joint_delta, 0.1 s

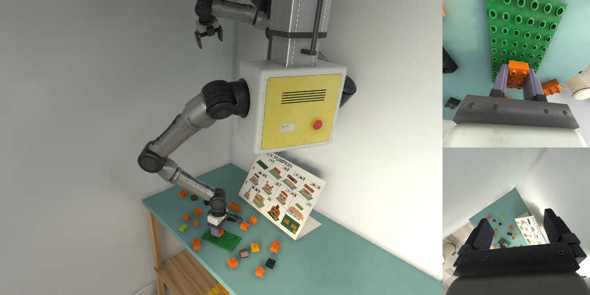R joints 125 -12 -94 55 93 -104 60, 548 118 806, 45 -27 -85, -2 -95 30, 94. L joints 35 39 -125 107 12 -58 -30, 117 204 41, 0 0 -100, -64 77 0, 31. Torso joints 597. Base. Camera -818 513 947, 85 -29 -44, -31 -95 2

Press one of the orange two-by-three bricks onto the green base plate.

R500500500500500500500500 L498498501494500503501469 B500500500
